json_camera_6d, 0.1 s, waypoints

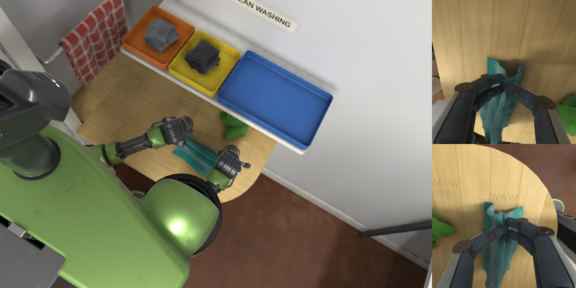R 39 91 1252, -11 37 92, -34 86 -38, 0, tips 0 -7 141, 12 10 144, -12 10 145. L -139 -19 1272, -11 36 93, 47 -80 37, 0, tips 0 8 141, 12 -8 144, -12 -8 144. Base. Camera 1284, 11 -36 -93
{"right": {"position": [0.039, 0.091, 1.252], "rotation": [0.934, 0.356, -0.031, -0.341, 0.860, -0.380], "gripper": 0.000, "thumb": [0.000, -0.007, 0.141], "index": [0.012, 0.010, 0.144], "middle": [-0.012, 0.010, 0.145]}, "left": {"position": [-0.139, -0.019, 1.272], "rotation": [-0.878, -0.472, 0.078, 0.465, -0.804, 0.369], "gripper": 0.000, "thumb": [0.000, 0.008, 0.141], "index": [0.012, -0.008, 0.144], "middle": [-0.012, -0.008, 0.144]}, "base": [0.000, 0.000, 0.000]}

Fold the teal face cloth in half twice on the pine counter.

{"right": {"position": [0.037, 0.089, 1.220], "rotation": [0.938, 0.344, -0.023, -0.327, 0.866, -0.378], "gripper": 0.000, "thumb": [0.000, 0.012, 0.130], "index": [0.012, -0.009, 0.135], "middle": [-0.012, -0.008, 0.135]}, "left": {"position": [-0.139, -0.028, 1.237], "rotation": [-0.885, -0.459, 0.073, 0.452, -0.812, 0.368], "gripper": 0.000, "thumb": [0.000, -0.012, 0.129], "index": [0.012, 0.008, 0.136], "middle": [-0.012, 0.009, 0.136]}, "base": [0.000, 0.000, 0.000]}
